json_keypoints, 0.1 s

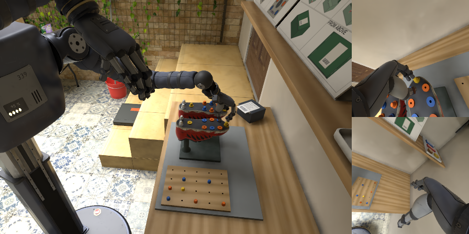R 438 55 613, 0 0 -100, 100 0 0, 96, tips 15 -12 123, 21 106 124, 4 106 125, -13 107 122, -28 104 102. L 558 527 229, 0 0 -100, -79 -61 0, 20, tips 14 -30 124, 24 -64 125, 7 -65 125, -10 -40 61, -22 -40 55. Base. Camera 718 -269 843, -35 71 -61, 89 45 0
{"right": {"points": [438.1, 54.5, 733.0, 380.1, 54.5, 613.0, 496.1, 54.5, 612.9], "thumb": [14.9, -12.0, 123.1], "index": [21.1, 105.6, 124.2], "middle": [3.9, 106.3, 125.3], "ring": [-12.6, 106.7, 121.6], "little": [-28.2, 104.4, 102.2]}, "left": {"points": [558.0, 526.1, 348.7, 542.3, 514.6, 228.6, 573.9, 538.7, 228.7], "thumb": [14.5, -29.7, 123.8], "index": [23.9, -63.9, 125.1], "middle": [6.9, -65.0, 125.4], "ring": [-10.0, -40.2, 60.8], "little": [-21.9, -40.3, 54.8]}, "base": [0.0, 0.0, 0.000]}

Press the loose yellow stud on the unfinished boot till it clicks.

{"right": {"points": [438.2, 54.5, 732.9, 380.1, 54.4, 612.9, 496.1, 54.5, 612.9]}, "left": {"points": [552.6, 525.3, 341.4, 536.3, 513.3, 221.4, 568.7, 538.0, 221.5], "thumb": [14.4, -29.2, 123.9], "index": [23.9, -64.5, 125.0], "middle": [6.9, -65.3, 125.4], "ring": [-9.3, -39.3, 63.3], "little": [-21.9, -40.3, 57.8]}, "base": [-0.1, 0.1, 0.000]}
